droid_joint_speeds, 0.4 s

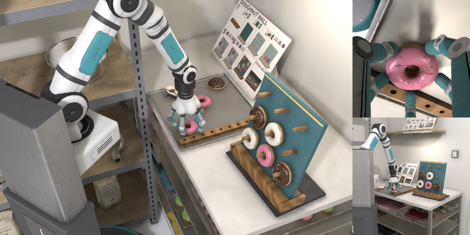R joints 23 34 120 -4 25 38, 467 -176 31, 0 -3 -100, 55 -84 2, 75, tips 0 -41 147, 41 -13 147, 26 36 147, -31 40 146, -40 -12 147. Torso joints 734. Base. Camera -563 -835 1146, 62 43 -66, 54 -84 -3

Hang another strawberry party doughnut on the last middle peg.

[0.00, -0.03, 0.01, 0.00, 0.02, 0.00, 0.63, 0.000, 0.011, -0.002, -0.002, -0.001, -0.003, -0.006, -0.010, -0.002, 0.000, 0.000, 0.000, 0.001, 0.000, -0.003, 0.000, 0.000, 0.000, 0.000]
